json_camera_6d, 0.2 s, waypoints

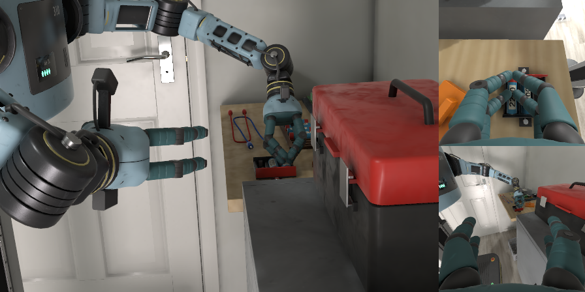R -88 -2 714, 27 -12 95, 96 7 -27, 112, tips 19 -66 131, 19 66 131, -19 66 131, -19 -66 131. L 143 21 1248, 6 94 -34, -100 6 0, 0, tips 19 7 131, 19 -6 131, -19 -8 130, -19 9 130. Base. Camera 444, -6 -95 -30
{"right": {"position": [-0.088, -0.002, 0.714], "rotation": [0.036, -0.990, -0.140, 0.961, 0.073, -0.266], "gripper": 0.112, "thumb": [0.019, -0.066, 0.131], "index": [0.019, 0.066, 0.131], "middle": [-0.019, 0.066, 0.131], "ring": [-0.019, -0.066, 0.131]}, "left": {"position": [0.143, 0.021, 1.248], "rotation": [-0.023, -0.343, -0.939, -0.998, 0.063, 0.002], "gripper": 0.000, "thumb": [0.019, 0.007, 0.131], "index": [0.019, -0.006, 0.131], "middle": [-0.019, -0.008, 0.130], "ring": [-0.019, 0.009, 0.130]}, "base": [0.000, 0.000, 0.000]}

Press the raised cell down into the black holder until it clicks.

{"right": {"position": [-0.086, -0.002, 0.715], "rotation": [0.038, -0.990, -0.138, 0.961, 0.074, -0.266], "gripper": 0.112, "thumb": [0.019, -0.066, 0.131], "index": [0.019, 0.066, 0.131], "middle": [-0.019, 0.066, 0.131], "ring": [-0.019, -0.066, 0.131]}, "left": {"position": [0.142, 0.017, 1.250], "rotation": [-0.012, -0.348, -0.938, -0.998, 0.058, -0.009], "gripper": 0.000, "thumb": [0.019, 0.004, 0.129], "index": [0.019, -0.002, 0.129], "middle": [-0.019, -0.003, 0.129], "ring": [-0.019, 0.003, 0.129]}, "base": [0.000, 0.000, 0.000]}
